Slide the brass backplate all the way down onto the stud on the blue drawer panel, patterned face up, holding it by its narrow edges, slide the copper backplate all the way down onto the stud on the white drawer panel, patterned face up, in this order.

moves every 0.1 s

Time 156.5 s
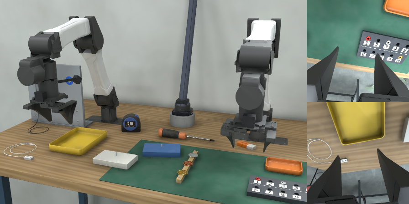C516 R424591513502600503593499465075 L562593461500600502594501465075

L500500500500500500469
L492500501497501502500
L479501504493503504500
L465503506488506506500
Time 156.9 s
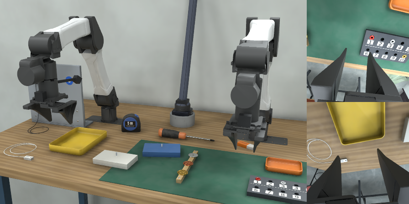C516 R424591513502600503594499465075 L558594461497600497593501463044

L454504507484508508500
L448505507482508509500
L446506508482508509500
L446508508482508509500
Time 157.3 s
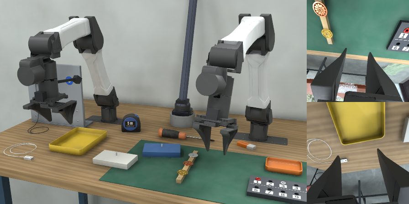C516 R424591513502600503593499465075 L538597464485596477588502452044

L448511508482509509500
L454511508484508508500
L462510507486506507500
L474512506490504505500
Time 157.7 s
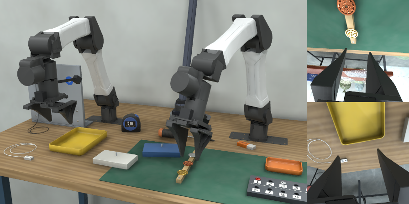C516 R424591513502600503594499465075 L522602466473588462582501443044

L486516504495502502500
L493514503498501500500
hold
hold
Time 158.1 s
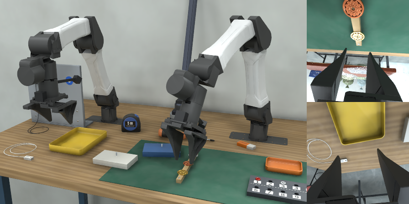C516 R424591513502600503594499465075 L519604467470586459581500442044

hold
L499511503
L498515503
L498519503
L499521503
